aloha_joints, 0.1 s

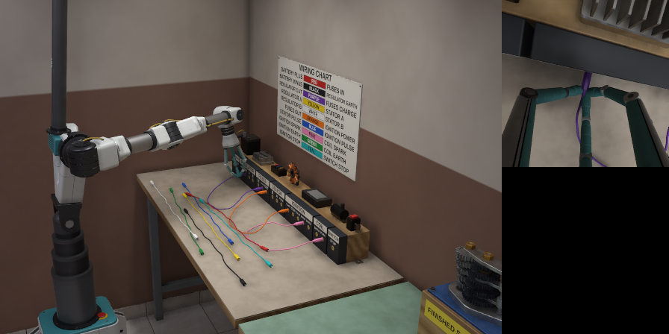R joints 99 -17 -123 5 -66 82 -47, 791 63 53, 19 -12 -98, -37 -93 4, 2, tips 0 -11 198, 3 4 199, -5 4 200. Torso joints 264. Base. Camera -322 -2151 997, 44 83 -34, 88 -47 0
[1.733, -0.291, -2.146, 0.080, -1.156, 1.436, -0.827, 0.01, 0.000, -0.011, 0.198, 0.003, 0.004, 0.199, -0.005, 0.004, 0.200, 0.264, 0.000, 0.000, 0.000]

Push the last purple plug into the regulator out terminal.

[1.720, -0.311, -2.243, 0.015, -1.069, 1.431, -0.855, 0.09, 0.000, 0.002, 0.193, -0.016, -0.009, 0.189, 0.018, -0.011, 0.189, 0.262, 0.000, 0.000, 0.000]
